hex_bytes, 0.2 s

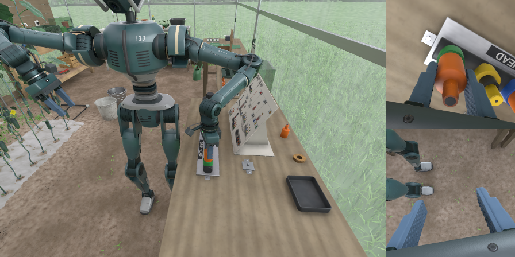R -477 346 652, 43 90 3, 8 -1 -100, 66. L 58 546 622, 1 100 0, -19 0 98, 34. Base. Camera 648, -1 56 83, 100 1 0

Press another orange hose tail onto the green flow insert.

8008008008008008006768077FA79A8127F87F68F7800800800
